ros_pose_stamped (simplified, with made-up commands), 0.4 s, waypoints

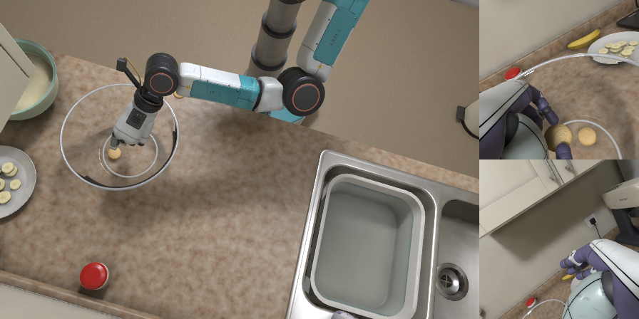R 558 -91 396, 0 95 -32, 100 2 4, 93, tips 15 -10 122, 21 103 119, 4 105 123, -13 105 119, -28 101 98. L 627 208 107, 17 -24 -96, -80 -60 0, 9, tips 17 -26 104, 18 -68 105, 7 -32 74, -8 -29 66, -17 -31 59. Camera 619 607 950, -24 -23 -94, -87 49 11
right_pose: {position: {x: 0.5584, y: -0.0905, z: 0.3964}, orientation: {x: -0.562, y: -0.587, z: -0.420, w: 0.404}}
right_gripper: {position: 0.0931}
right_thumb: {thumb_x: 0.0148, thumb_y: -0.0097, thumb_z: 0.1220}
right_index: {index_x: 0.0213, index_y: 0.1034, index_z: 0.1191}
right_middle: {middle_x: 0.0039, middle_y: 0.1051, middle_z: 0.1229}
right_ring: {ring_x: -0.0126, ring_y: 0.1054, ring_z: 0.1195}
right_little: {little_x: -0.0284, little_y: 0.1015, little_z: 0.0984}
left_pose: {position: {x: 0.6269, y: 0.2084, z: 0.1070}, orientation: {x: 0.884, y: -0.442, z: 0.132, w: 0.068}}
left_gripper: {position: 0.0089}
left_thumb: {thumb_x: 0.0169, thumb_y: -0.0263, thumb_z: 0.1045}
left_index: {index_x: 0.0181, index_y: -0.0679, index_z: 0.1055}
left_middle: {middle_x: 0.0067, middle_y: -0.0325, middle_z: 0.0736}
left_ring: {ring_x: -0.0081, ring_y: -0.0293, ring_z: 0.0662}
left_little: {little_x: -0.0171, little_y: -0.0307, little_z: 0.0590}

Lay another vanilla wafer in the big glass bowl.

right_pose: {position: {x: 0.5578, y: -0.0899, z: 0.3968}, orientation: {x: -0.561, y: -0.588, z: -0.420, w: 0.404}}
left_pose: {position: {x: 0.6318, y: 0.2042, z: 0.0937}, orientation: {x: 0.886, y: -0.439, z: 0.132, w: 0.067}}
left_gripper: {position: 0.0000}
left_thumb: {thumb_x: 0.0169, thumb_y: -0.0283, thumb_z: 0.1035}
left_index: {index_x: 0.0181, index_y: -0.0639, index_z: 0.1035}
left_middle: {middle_x: 0.0067, middle_y: -0.0335, middle_z: 0.0756}
left_ring: {ring_x: -0.0081, ring_y: -0.0293, ring_z: 0.0672}
left_little: {little_x: -0.0161, little_y: -0.0307, little_z: 0.0620}
